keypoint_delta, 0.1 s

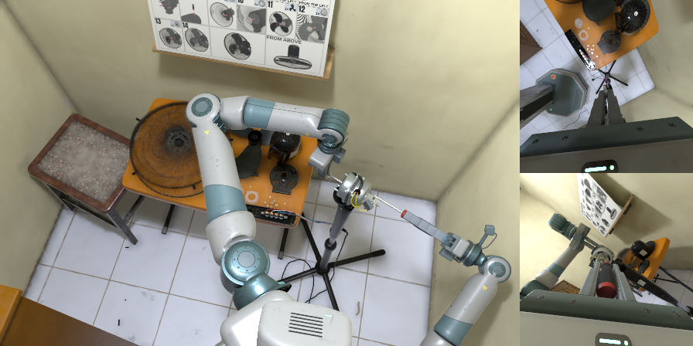R 385 1278 477, -81 0 59, 25 91 34, 29. L 153 1272 619, 0 100 0, 59 0 81, 7. Base. Camera 2259, -3 90 44, 100 3 0

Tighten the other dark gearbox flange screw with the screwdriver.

R500501500491524488507473510 L500500500496500494505500506 B500500500
